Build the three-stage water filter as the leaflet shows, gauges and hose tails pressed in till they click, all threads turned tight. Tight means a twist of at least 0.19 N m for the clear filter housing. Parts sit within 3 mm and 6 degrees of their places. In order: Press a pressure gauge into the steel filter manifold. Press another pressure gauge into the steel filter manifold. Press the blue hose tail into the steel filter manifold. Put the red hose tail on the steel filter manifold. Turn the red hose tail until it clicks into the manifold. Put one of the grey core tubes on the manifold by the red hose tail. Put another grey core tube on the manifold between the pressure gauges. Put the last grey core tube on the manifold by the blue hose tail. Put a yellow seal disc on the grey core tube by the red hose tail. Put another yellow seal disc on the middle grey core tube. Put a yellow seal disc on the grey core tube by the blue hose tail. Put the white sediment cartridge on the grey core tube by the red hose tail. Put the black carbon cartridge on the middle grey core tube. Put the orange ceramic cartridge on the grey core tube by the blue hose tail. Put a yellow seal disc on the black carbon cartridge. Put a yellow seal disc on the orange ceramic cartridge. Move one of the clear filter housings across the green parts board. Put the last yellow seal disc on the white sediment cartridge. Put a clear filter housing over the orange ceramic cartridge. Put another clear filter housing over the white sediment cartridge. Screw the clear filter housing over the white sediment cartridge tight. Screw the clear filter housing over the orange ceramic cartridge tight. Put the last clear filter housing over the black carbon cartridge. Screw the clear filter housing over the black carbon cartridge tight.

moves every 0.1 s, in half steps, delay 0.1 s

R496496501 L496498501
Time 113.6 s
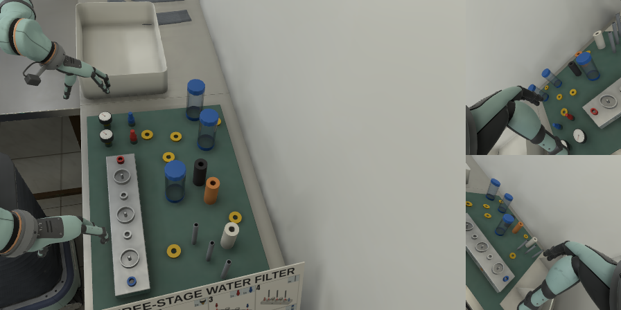C553 R453657310500600500593500537081t513490603i518589604m503590605e400662257 L432674416500600500407500464081t513510603i518411604m503410605e374639473

R496498501
R498500502
R503506504502502500500
R507514505506502501500
R512522508509500503500e510518498
R516528513509500503500e516524499
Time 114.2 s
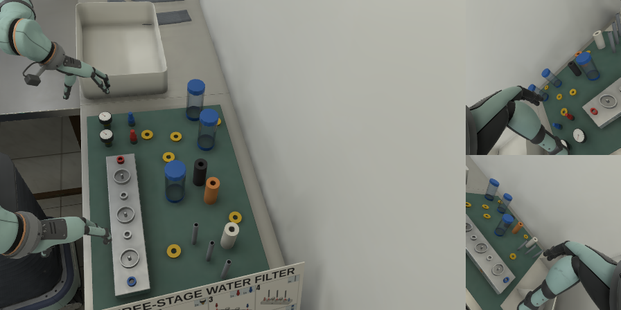C553 R455660310499600503593500536081t513490603i518589604m503590605e401665256 L432674416500600500407500464081t513510603i518411604m503410605e374639473

R520534521509500503500e520528501 L498496502
R522540533511498504500e525530504
R522542545513494504500e530534507
R520544559511490502500e537532514
R519546574511488502500e544530521
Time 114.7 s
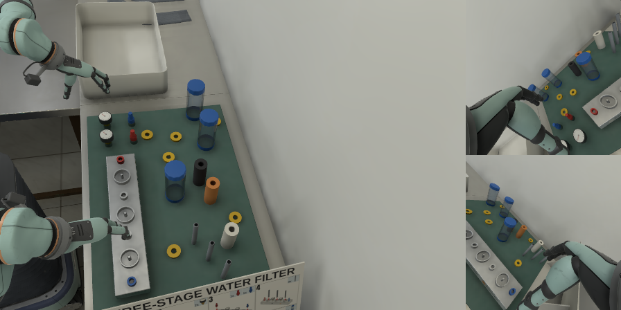C553 R461670318495599512592500538081t513490603i518589604m503590605e406672257 L432674416500600500407500464081t513510603i518411604m503410605e374639473

R513544589509484503500e549522528
R503542601506480501500e555518537
R495538612506476499500e558514543
R485534616504474497500e555502547
R475530616499474496500e551488552
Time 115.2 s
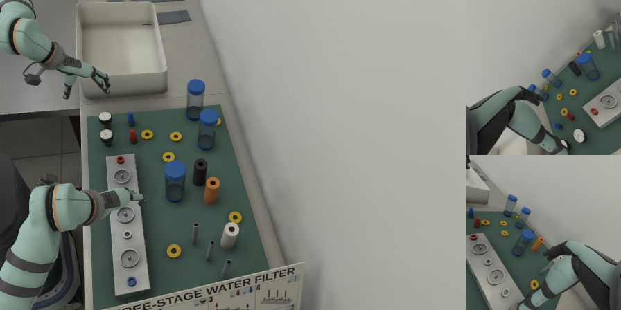C553 R463684346491598516583499555081t513490603i518589604m503590605e422676268 L432674416500600500407500464081t513510603i518411604m503410605e373639473

R466526609497474494500e548484555
R460524600495474493500e542478554
R458522588492474491500e533466551
R458520574492478491500e526464548
R461518559492480491500e519468541 Le502504502
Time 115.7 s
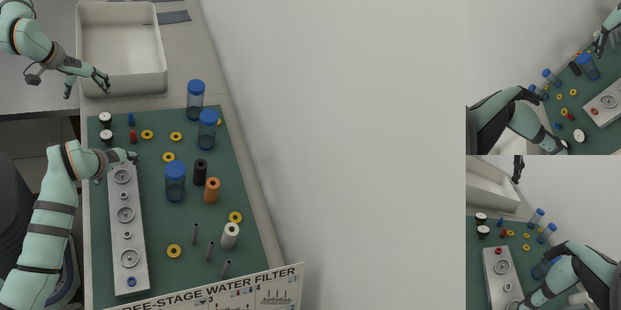C553 R455691372493599509569499573081t513490603i518589604m503590605e431670280 L432674416500600500407500464081t513510603i518411604m503410605e373639473

R465518546493482493500e512470536
R471514533493488493500e509474529
R479508522495492493500e506480521
R486504515497494496500e502484512
R491500506498496498500
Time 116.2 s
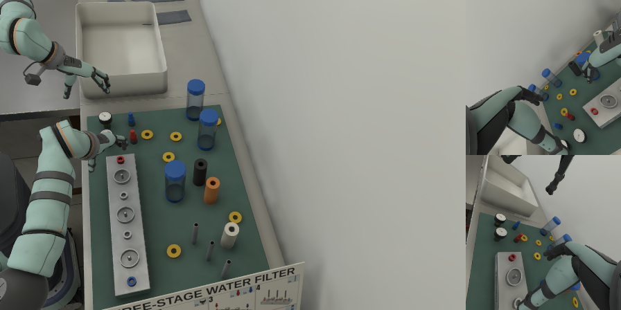C553 R448696383499600501558500582081t513490603i518589604m503590605e434661289 L432674417500600500407500464081t513510603i518411604m503410605e373639473

R494500501
hold
hold
R498496500
hold
